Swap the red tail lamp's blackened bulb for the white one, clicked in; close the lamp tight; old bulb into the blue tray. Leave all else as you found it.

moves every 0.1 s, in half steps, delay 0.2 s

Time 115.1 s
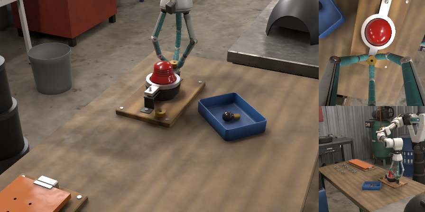C530 R504622522497600495450503586019t500484699i514508699m486508699e446542460

R499498503495642494500
R499498503496604495500
hold
hold
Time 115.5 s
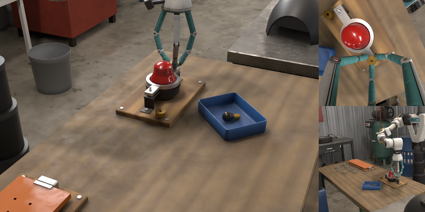C530 R504622523497600495513506599019t500484699i514508699m486508699e445545461

hold
hold
hold
R499496503t500505498i493498498m508495497
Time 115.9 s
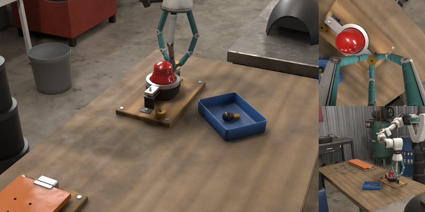C530 R504622523497600495523506597019t500484699i514508699m486508699e445545461

R499494503500496500500t500501500i500500501m500500501
R499490503500472500500t500499500i501501500m499500500
R499486503501442502500t500499500i501501500m499500500
R499488503502406505500t500498499i501501499m499501499
R499492503503378507500t500497500i502501500m498501500
R499494503503360507500m498502500
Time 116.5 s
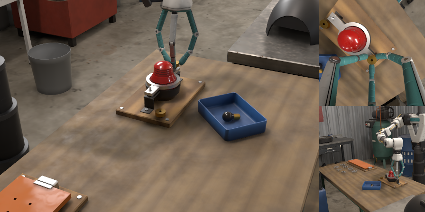C530 R504621522498600495505506600024t500481699i516509699m484509700e446543461

R499496503503352507500
R499498503503350507500
R499498503503348507500i501501500
R499498503503348507500
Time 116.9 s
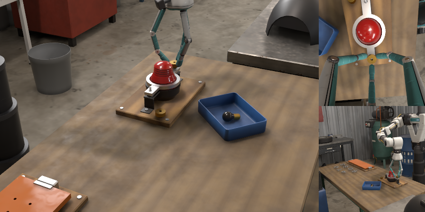C530 R504620523497600494436503576028t500479699i517510699m482511699e447540460

R497498503504348509500t500499500
R498498501504348509500
R499498503504348509500i501500500
R499498503503348507500
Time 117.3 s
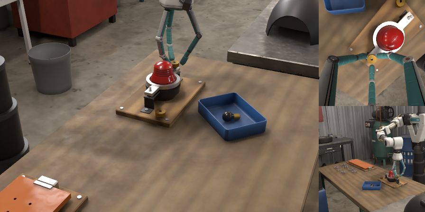C530 R504620523498600494400498503030t500478699i518511699m482511699e447537460

R499498503503348507500e500496500
R499498503504346509500
R498498501504346509500
R499498503504348509500
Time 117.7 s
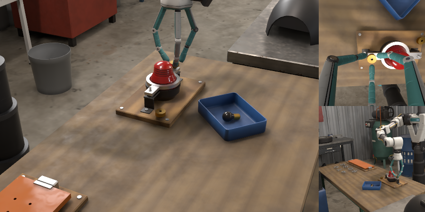C530 R504620523498600494431494428031t500478700i519511699m482511699e448536460

R499498503506348508500
R499498503506348508500
R499498503504348509500
R498498501503348507500
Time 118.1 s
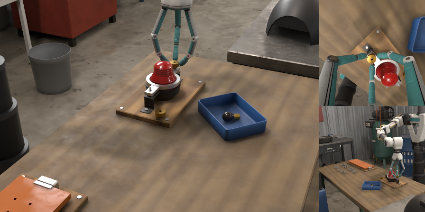C530 R504620523497600495518496402031t500478699i519511699m482511699e448534460

R499498503503348507500
R499498503504348509500
R499498503504350509500
R499504503503366507500
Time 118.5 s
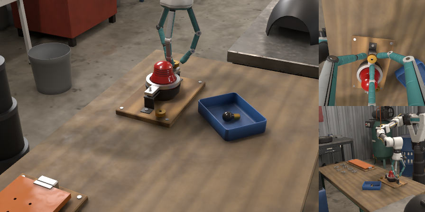C530 R504620522497600494585499448031t500478699i519511699m482511699e448533460

R497510503502388505500
R496510502502426504500
hold
R499502503501484502500
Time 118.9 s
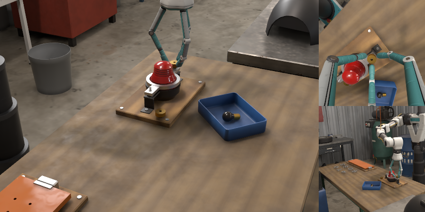C530 R504621523497600494600503506031t500478699i519511699m482511699e449532460

hold
hold
hold
hold
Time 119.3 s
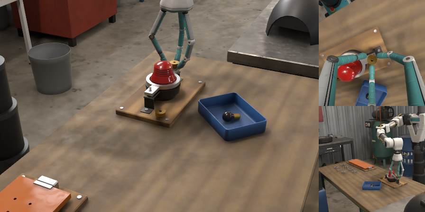C530 R504622523497600494598504518031t500478699i519511699m482511699e449532460

Rt500505500i496498500m504497500
hold
Rt500505500m504497500
Rt500505500i496498500m500500499
Rt500501500
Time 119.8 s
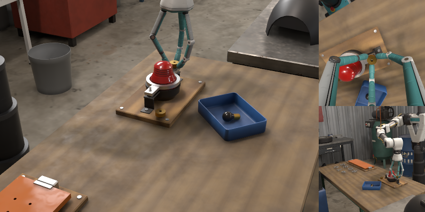C530 R504622523497600495598504518022t500483700i515509700m483509699e449532461

Rt500503499i497498499m505497499
Rt500508497i491495497m513493497
Rt500511496i488493495m515491495
R499498503499520498500t500512496i486492494m516491494
R499498503498558496500m515491494
R499498503498598495500
R499498503497628493500m514490495
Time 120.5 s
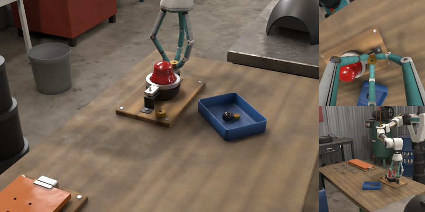C530 R504622522497600494600503508020t500484699i514508699m486509699e449532460

R499498503496644491500
R499498503494652492500e496516502
R499498503494656492500
R499498503496658491500
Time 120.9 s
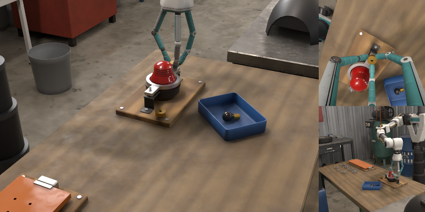C530 R504622523497600495579499439020t500484699i515508699m486509700e448534460

R499498503496658491500
R499498503496658491500
R499498503494658492500
R499498503494658492500
